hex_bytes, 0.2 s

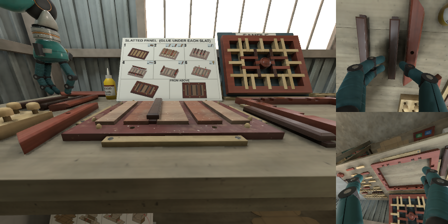R 428 -108 87, 24 94 24, -95 17 26, 126, tips 0 -75 146, 12 74 147, -12 74 147. L -374 41 395, -3 100 0, 100 3 1, 30, tips 0 24 146, 12 -23 147, -12 -23 147. Base. Head 14 17. Camera 94, 0 30 96, 100 0 0

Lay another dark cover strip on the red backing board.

8008008008008008000008008008008008008008008008008068128F8800800800C26800800800800800800800800800800800800800800
